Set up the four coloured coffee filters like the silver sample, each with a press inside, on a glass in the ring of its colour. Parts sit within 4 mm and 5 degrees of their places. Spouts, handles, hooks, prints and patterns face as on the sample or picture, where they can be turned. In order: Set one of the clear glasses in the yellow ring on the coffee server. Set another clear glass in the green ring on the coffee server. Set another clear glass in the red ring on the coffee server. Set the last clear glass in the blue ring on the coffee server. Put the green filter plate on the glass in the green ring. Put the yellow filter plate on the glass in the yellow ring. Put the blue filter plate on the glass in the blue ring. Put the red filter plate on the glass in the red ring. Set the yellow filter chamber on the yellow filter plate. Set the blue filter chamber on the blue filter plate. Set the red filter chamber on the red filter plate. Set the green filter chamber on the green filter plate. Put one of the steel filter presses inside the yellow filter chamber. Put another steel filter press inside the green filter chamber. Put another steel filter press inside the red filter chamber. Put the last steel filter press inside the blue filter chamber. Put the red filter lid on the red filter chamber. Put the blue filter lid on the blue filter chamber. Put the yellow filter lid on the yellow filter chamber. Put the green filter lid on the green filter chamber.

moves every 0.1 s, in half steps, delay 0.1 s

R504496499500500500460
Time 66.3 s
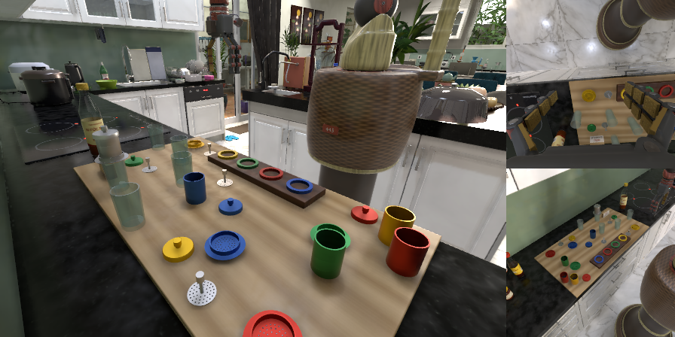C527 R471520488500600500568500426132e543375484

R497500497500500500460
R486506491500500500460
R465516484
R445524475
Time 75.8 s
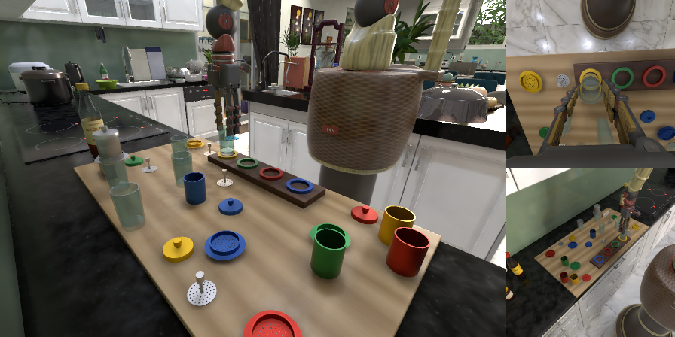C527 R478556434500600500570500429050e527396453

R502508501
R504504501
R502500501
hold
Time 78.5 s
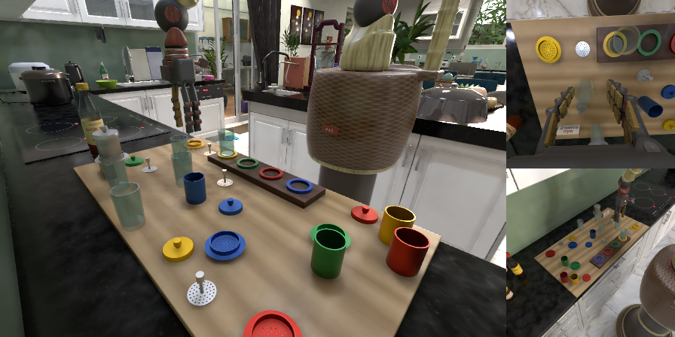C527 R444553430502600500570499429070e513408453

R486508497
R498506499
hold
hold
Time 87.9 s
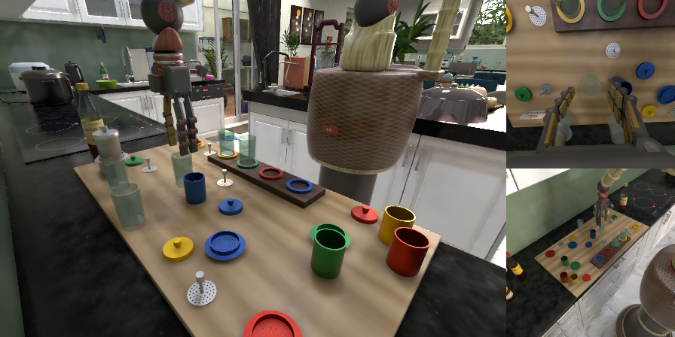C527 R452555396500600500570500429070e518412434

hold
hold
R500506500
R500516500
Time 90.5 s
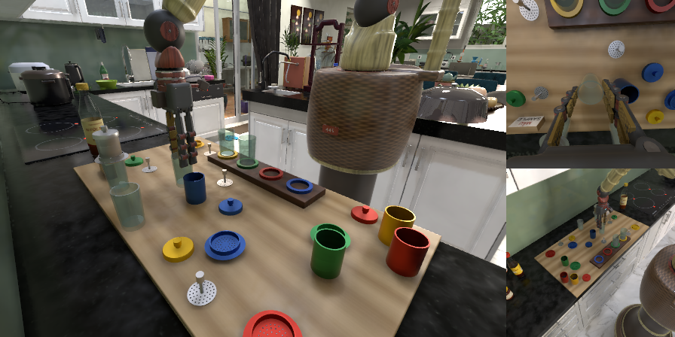C527 R452563395500600500570500429050e516418433

hold
R504484501
R508468501
R523450501
R544442506
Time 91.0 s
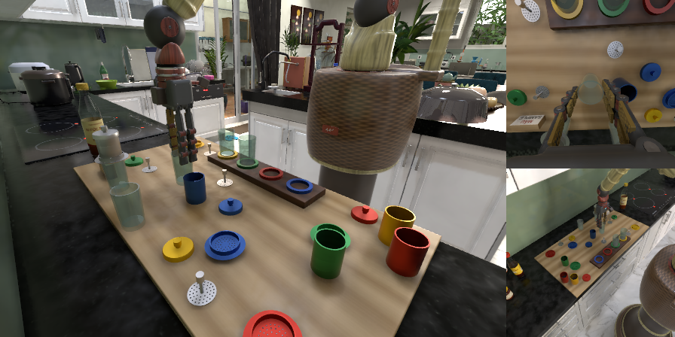C527 R453560395500600500570500429050e517416433

R568444506
R590458507
R601472509
R602484509
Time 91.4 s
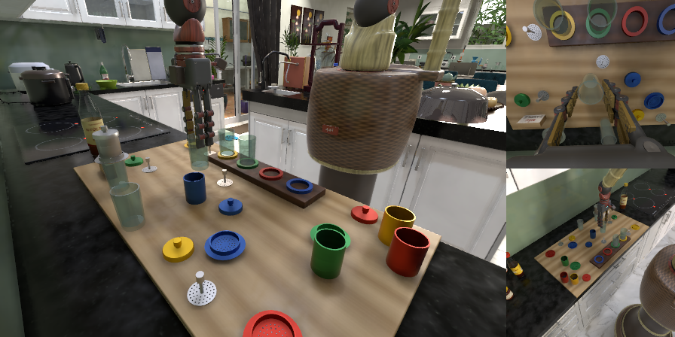C527 R466550396499600500570500429050e527403435

R602492509
R602498509
R602500509
R600504510
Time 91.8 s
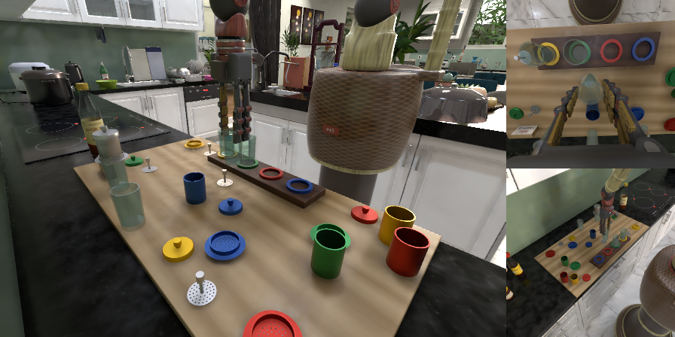C527 R489548398499600500570501429050e539394436

R590508509
R573512508
R550516508
R528516505
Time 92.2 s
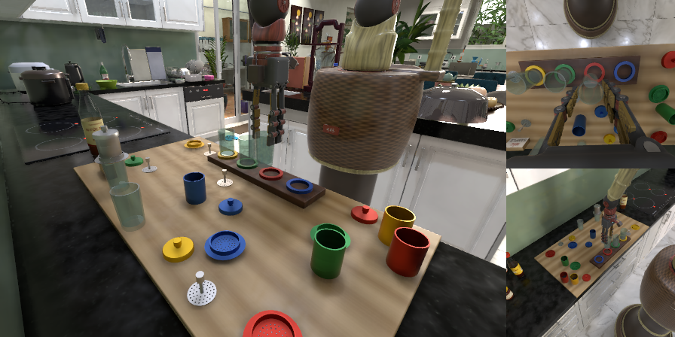C527 R508550399499600500570501429050e547390435

R509514503
R503508503
R501502503
hold
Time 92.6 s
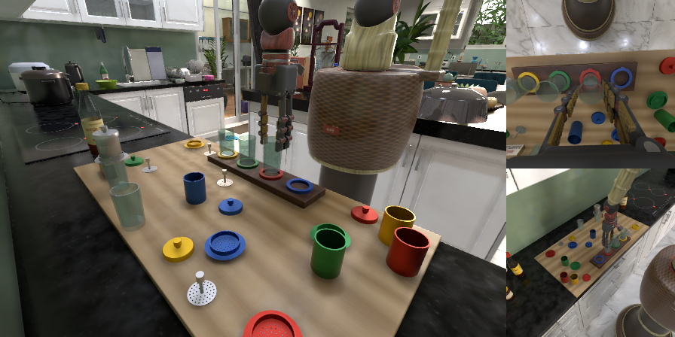C527 R512554400500600500570500429050e547392433

hold
hold
hold
hold
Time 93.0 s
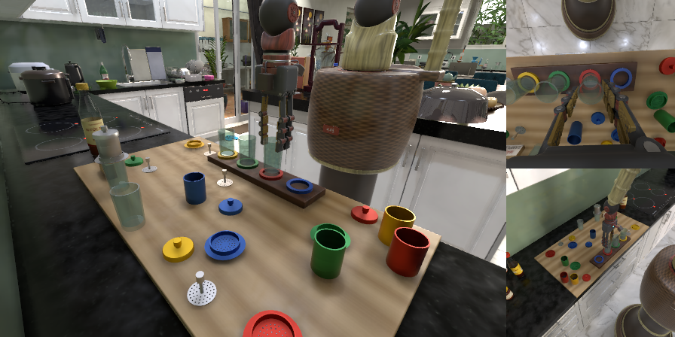C527 R512554400500600500570500429050e547392433

hold
R498498506
hold
hold
hold
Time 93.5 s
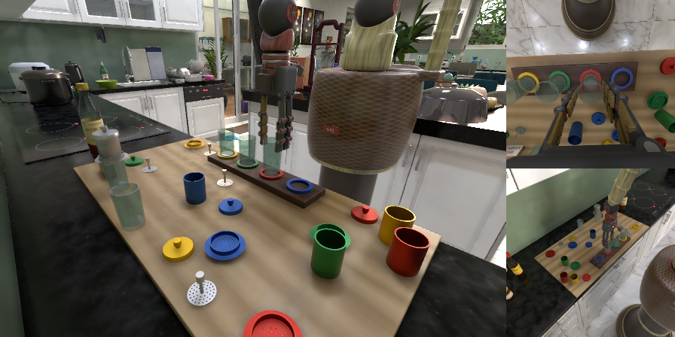C527 R512555400500600500570500429050e547392433

R499504502
R499510502
R499514504
R499512504
R501508504
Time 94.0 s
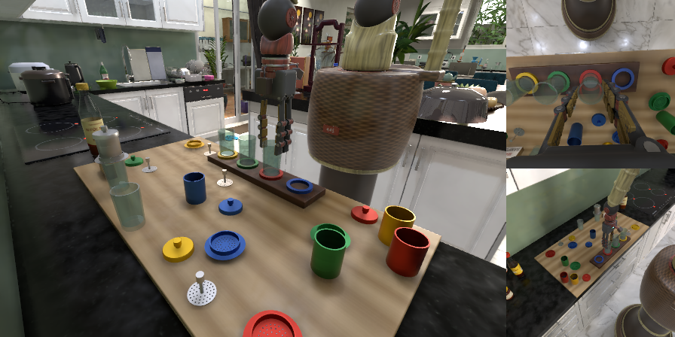C527 R511557400500600500570500429050e546394432

R501504503
hold
hold
R501500504500500500513
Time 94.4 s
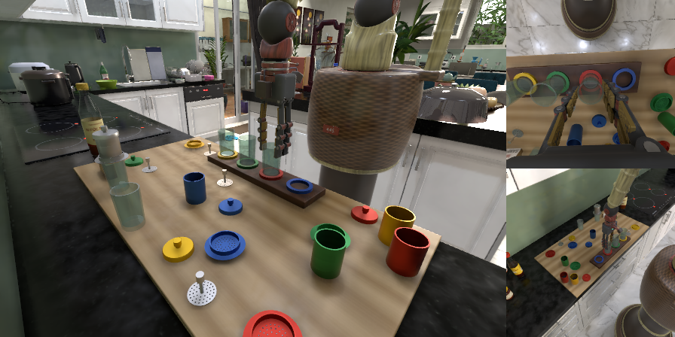C527 R511558400500600500570500429050e545395432

hold
R501498503
hold
hold
R501498504
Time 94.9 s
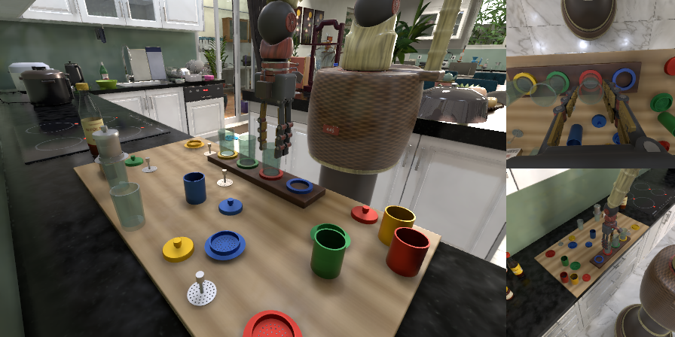C527 R511559400500600500570500429054e545395431

hold
hold
hold
hold
R501482503
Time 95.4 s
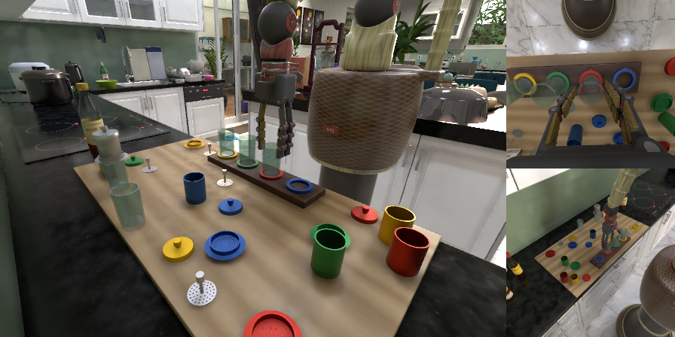C527 R511559400500600500570500429063e545395432

R499468502500500500507
R489458494
R473456485
R446468467
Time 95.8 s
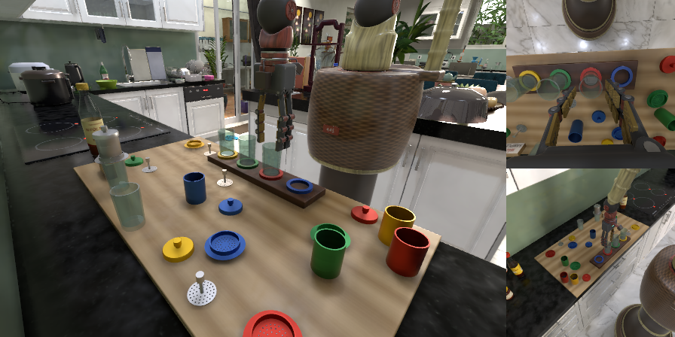C527 R510552399500600500570500429063e547391434

R424486455
R411498445
R408502441
R409502444
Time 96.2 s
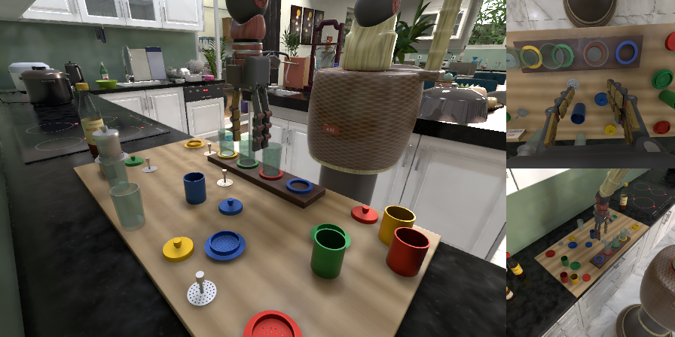C527 R493550388501600501570500429070e541395431

R411502445
R411502445
R411502445
R409502444
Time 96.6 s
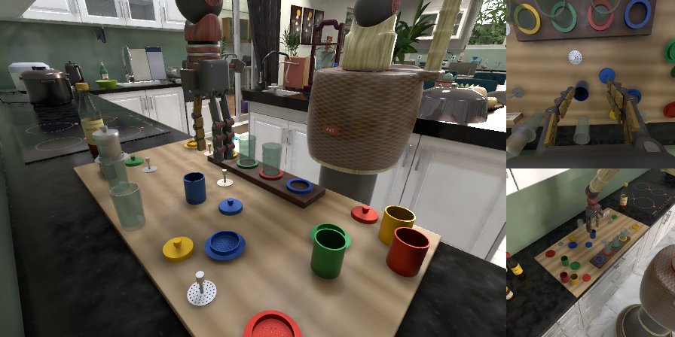C527 R473551375501600501570500429070e532406424

R409504444
R410504442
R411504445
R418504449
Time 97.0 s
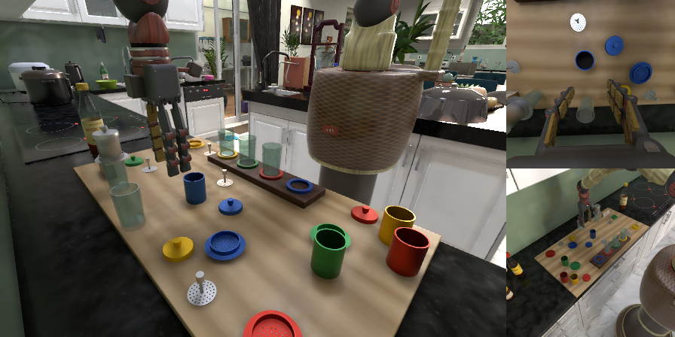C527 R453553362501600501570500429070e522422418

R428506457
R448504468
R467502480
R484500490
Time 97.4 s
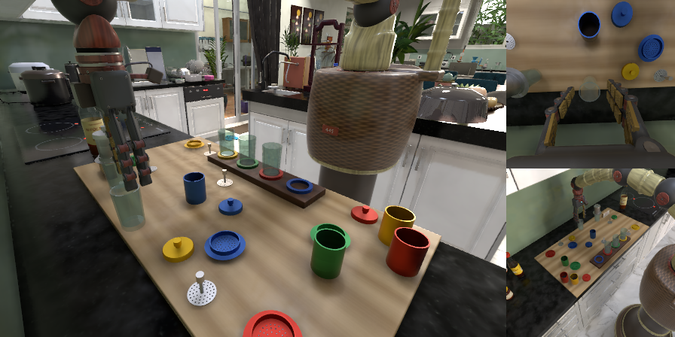C527 R438555353501600501570500428070e514441414

R494502498
R499500502497498501500
hold
hold
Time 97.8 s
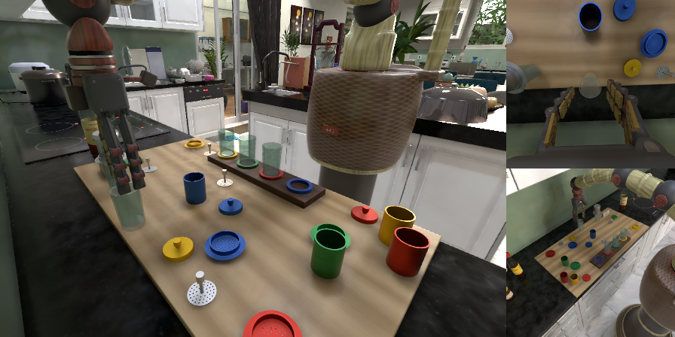C527 R437555352500600500570500429070e513445413

hold
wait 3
R506494502
hold
R503496503
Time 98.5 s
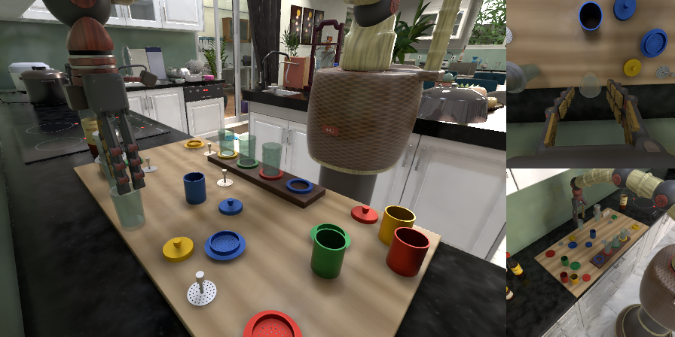C527 R437555352500600500570500429070e513445413

hold
hold
R501506504
R499514504
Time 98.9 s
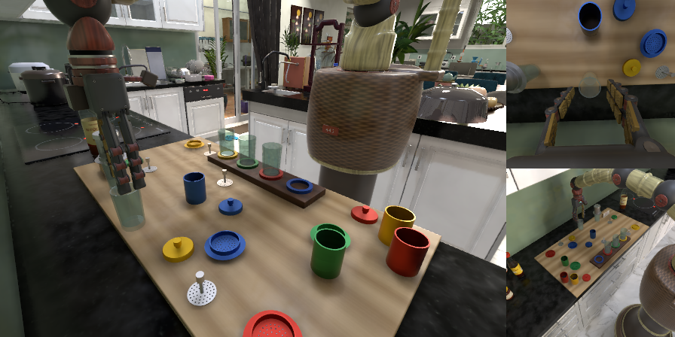C527 R437555352500600500570500429070e513445413

R501522504
R501522503
R503520503
R503514503500500500460
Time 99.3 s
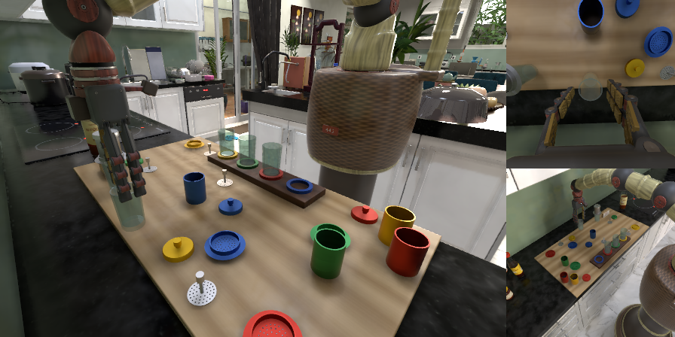C527 R436560352500600500570500429070e513449413

R503506503500500500460
R503504505500500500460
hold
R503498503500500500460
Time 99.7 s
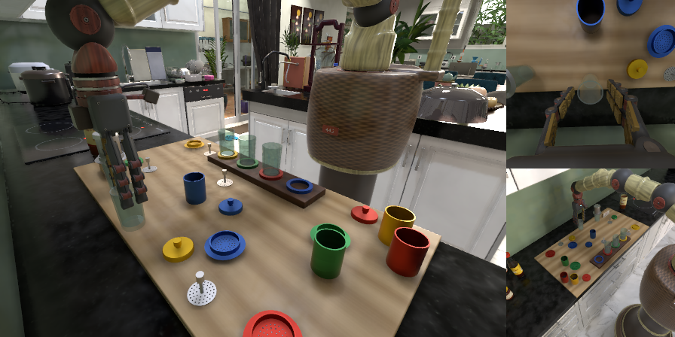C527 R436563352500600500570500429069e512451412

R503496503500500500460
R503496503500500500460
R503496503499500502490
R501496503499500502490
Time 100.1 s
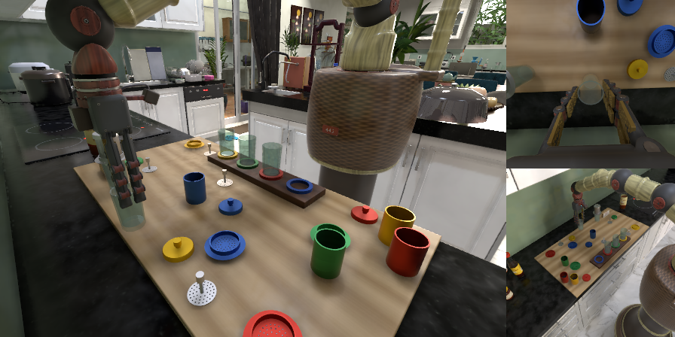C527 R436563352500600500570500429051e512451412

R503496505500500500490
hold
hold
hold
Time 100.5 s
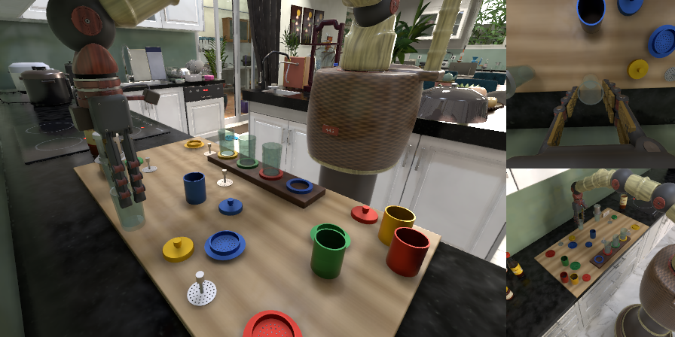C527 R436563352500600500570500429050e512451412

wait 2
R503482503
R505464504
R516440508
R533426513
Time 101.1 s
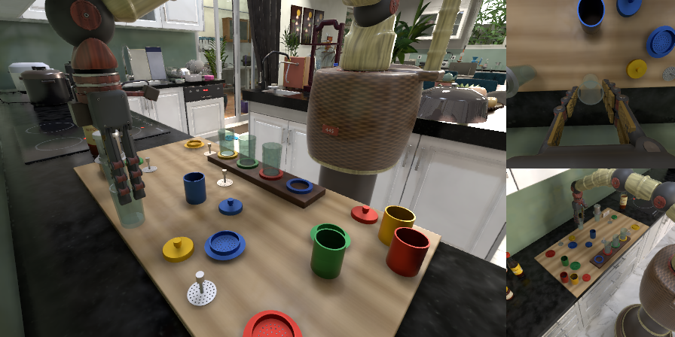C527 R436560352500600500570500429050e513448413

R558424522
R579438529
R592458533
R600476536
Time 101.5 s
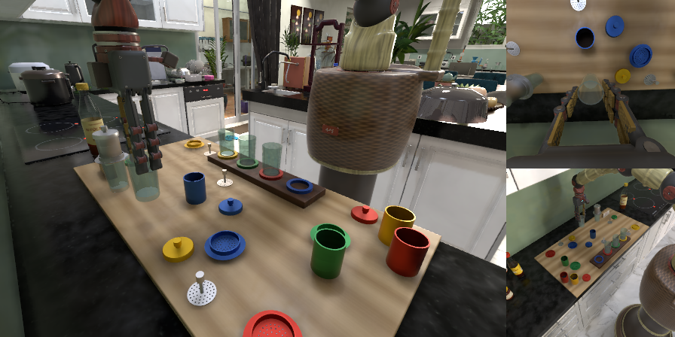C527 R448546356499600500570501429050e520426416

R602490536501502498500
R602498536
R602504536
R601508538
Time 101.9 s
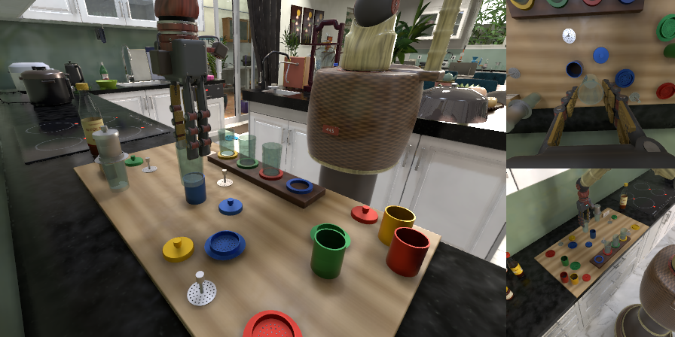C527 R470544363499600500570501428050e532409420

R601510538
R601512538
R601514538
R599514538
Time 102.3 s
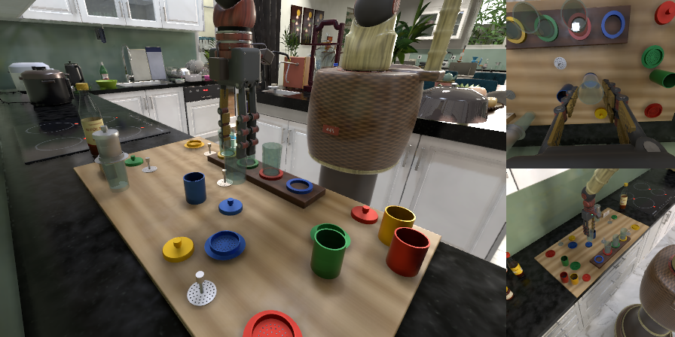C527 R492547371499600500570501429050e542399423

R599514538
R599514538
R592514535
R578514531
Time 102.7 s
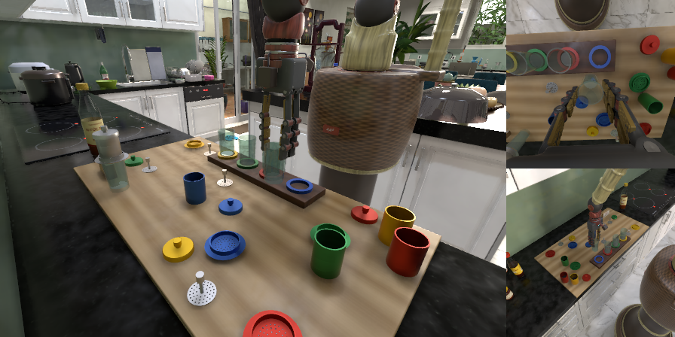C527 R514550378499600500570501429050e552394425

R556510523
R535506514
R520504511
R508504507
